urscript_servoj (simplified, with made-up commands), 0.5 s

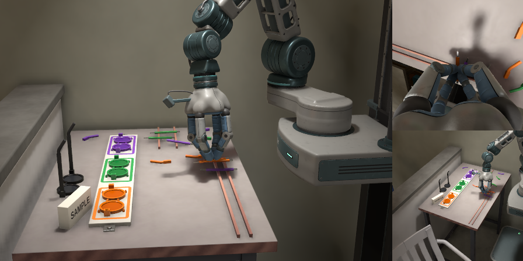R joints 70 -96 13 127 -18 35 160, 364 64 59, -5 25 -97, -55 -81 -18, 4, tips 0 -12 158, 11 0 157, 0 11 157, -12 0 158. Torso joints 545. Base. Camera 540 1222 494, -11 -94 -31, -99 12 0
servoj([1.2161, -1.6749, 0.2224, 2.2208, -0.3079, 0.6119, 2.8004])
rq_move(249)
set_thumb([0.000, -0.012, 0.158])
set_index([0.011, 0.000, 0.157])
set_middle([0.000, 0.011, 0.157])
set_ring([-0.012, 0.000, 0.158])
set_torso([0.545])
set_base([0.000, 0.000, 0.0000])

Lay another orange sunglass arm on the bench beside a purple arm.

servoj([1.6604, -2.1405, 0.3979, 1.9974, -0.2834, 0.6062, 3.0037])
rq_move(255)
set_thumb([0.000, -0.005, 0.154])
set_index([0.002, 0.000, 0.152])
set_middle([0.000, 0.002, 0.152])
set_ring([-0.001, 0.000, 0.152])
